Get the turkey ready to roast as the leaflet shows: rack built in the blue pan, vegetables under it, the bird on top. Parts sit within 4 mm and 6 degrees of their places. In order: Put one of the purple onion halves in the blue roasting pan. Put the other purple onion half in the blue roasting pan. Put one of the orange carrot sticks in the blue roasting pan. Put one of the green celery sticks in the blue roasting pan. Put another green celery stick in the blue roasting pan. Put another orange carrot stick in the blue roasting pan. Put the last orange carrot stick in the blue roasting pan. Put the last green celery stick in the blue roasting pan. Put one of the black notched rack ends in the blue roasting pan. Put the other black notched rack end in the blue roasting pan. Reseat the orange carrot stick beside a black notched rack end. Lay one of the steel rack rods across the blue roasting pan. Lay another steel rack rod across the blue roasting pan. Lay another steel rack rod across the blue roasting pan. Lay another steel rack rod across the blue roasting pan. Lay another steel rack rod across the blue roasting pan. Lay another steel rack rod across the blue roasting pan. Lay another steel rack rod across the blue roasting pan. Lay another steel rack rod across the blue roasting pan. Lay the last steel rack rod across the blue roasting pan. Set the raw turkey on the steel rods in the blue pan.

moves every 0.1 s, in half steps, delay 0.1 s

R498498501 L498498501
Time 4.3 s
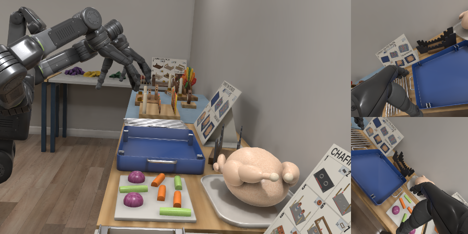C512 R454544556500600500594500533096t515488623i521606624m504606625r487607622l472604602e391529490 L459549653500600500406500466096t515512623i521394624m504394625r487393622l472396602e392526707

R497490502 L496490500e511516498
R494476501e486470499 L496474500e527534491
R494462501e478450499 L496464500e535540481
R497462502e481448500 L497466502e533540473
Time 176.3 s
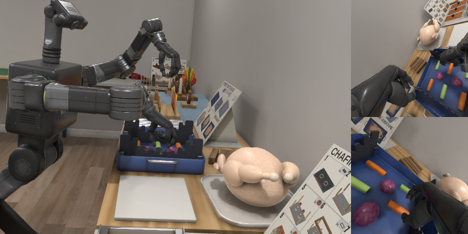C512 R492605608500600500600500507039t515520624i524574625m507574625r490541566l478539559e465552526 L492542664500600500413500550016t515468624i521438626m504438626r488437621l472435609e436542725

R497544502
R498546501499498498500
R498542501
R497530499
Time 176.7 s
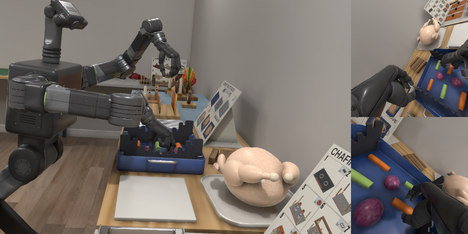C512 R492614609500600500600500508039t515520624i524574625m507574625r490541566l478539559e465557527 L492542664500600500413500550016t515468624i521438626m504438626r488437621l472435609e436542725

R496518498
hold
hold
R499498498
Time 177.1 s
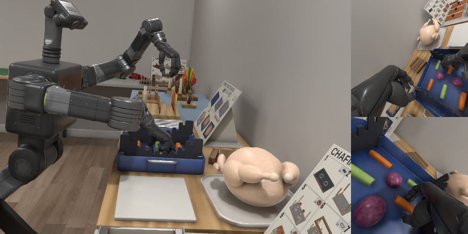C512 R492618609500600500600500509039t515520624i524574625m507574625r490541566l478539559e465560527 L492542664500600500413500550016t515468624i521438626m504438626r488437621l472435609e436542725

Rt500506500i500494500m500494500
Rt500511500i500489500m500488500
Rt500512500i500488500m500488500
Rt500511500i500489500
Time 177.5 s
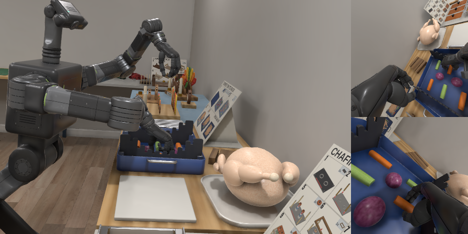C512 R492618609500600500600500508025t515527624i524567626m507566626r490541566l478539559e465560527 L492542664500600500413500550016t515468624i521438626m504438626r488437621l472435609e436542725

Rt500503500i500494500m500494500
Rt500501499i499499499m500498499
Rt501506497i499497498m499496497r500500498l501500499
Rt501513496i499495498m499495497r500500497l501500497
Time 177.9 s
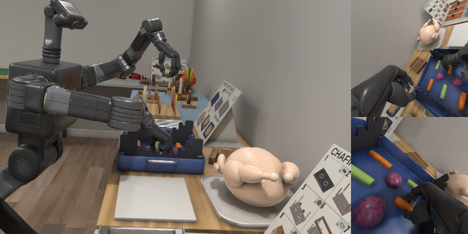C512 R492618609500600500600500508018t515529624i524562626m507562626r490541566l478539559e465560527 L492542664500600500413500550016t515468624i521438626m504438626r488437621l472435609e436542725

R498494497t501514496m499494497e501490502
R498484497i499494498m500494498r500500497
R497472495500502500500i499493498m500493498r500500497l501501498
R497464495l501501498
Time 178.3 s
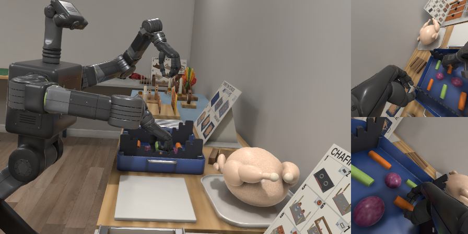C512 R492616608500600500600500508015t515531624i524562625m506561625r490540563l479539556e465558527 L492542664500600500413500550016t515468624i521438626m504438626r488437621l472435609e436542725

R498464492500502500500r500500497l501501498
R499468494t501513496l500500498
R497478495r500500497l500500498
R498488497
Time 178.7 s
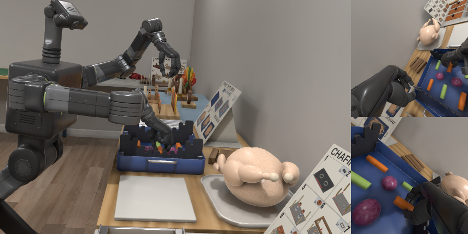C512 R492610607500600500600500507015t515531624i524561625m506561625r490540560l479540554e465555526 L492542664500600500413500550016t515468624i521438626m504438626r488437621l472435609e436542725

Rr500501498l500501498
hold
R497498499
Rr499501499l500501499
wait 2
R497500499r500501499
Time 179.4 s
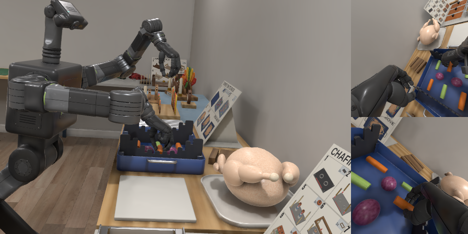C512 R492609607500600500600500507015t515531624i524561625m506561625r490542557l478542551e465554526 L492542664500600500413500550016t515468624i521438626m504438626r488437621l472435609e436542725

hold
hold
hold
R499506498
R499518498
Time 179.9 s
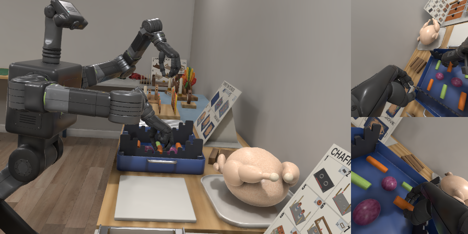C512 R492609608500600500600500507015t515531624i524561625m506561625r490543556l478542551e465555526 L492542664500600500413500550016t515468624i521438626m504438626r488437621l472435609e436542725

R498530497
R498534497
R500526496503500501500e499510498
R499516498t501510498i499495499m500495498
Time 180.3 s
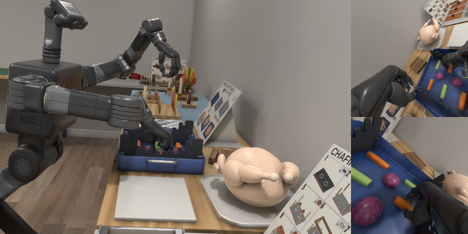C512 R492616607500600500600500507015t515531624i524561625m506561625r490543556l478542551e465558526 L492542664500600500413500550016t515468624i521438626m504438626r488437621l472435609e436542725

R499504498t500503499i500498499m500498499
Rt500499500i500501500m500501500
Rt500499500i500502500
Rt500499500i500502500m500502500
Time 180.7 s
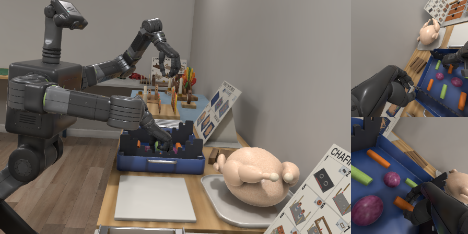C512 R492617607500600501600500507018t515529624i524562625m507562626r490543556l478542551e464559526 L492542664500600500413500550016t515468624i521438626m504438626r488437621l472435609e436542725

Rt500498500i500503500m500503500
Rt500494500i500506500m500507500r500499501l500499501
Ri500507500m500507500r500497503
Rt500497500r500498506l501498505
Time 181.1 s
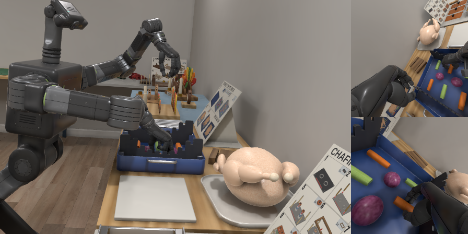C512 R492617607500600501600500507026t515525624i524567625m507567626r490542557l478541551e464559526 L492542664500600500413500550016t515468624i521438626m504438626r488437621l472435609e436542725

Rt500499500l500499504
Rl501498504
R499490498r500500502l501498503
R499478498r500500502l501499503
